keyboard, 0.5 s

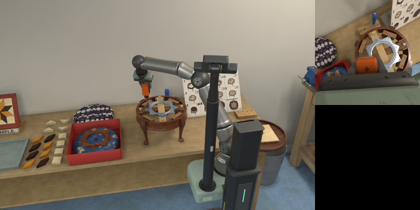R -109 864 1594, 11 91 41, 97 0 -26, 42. Base. Camera 1224, -2 53 85, 100 5 0

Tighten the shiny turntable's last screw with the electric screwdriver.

> x10
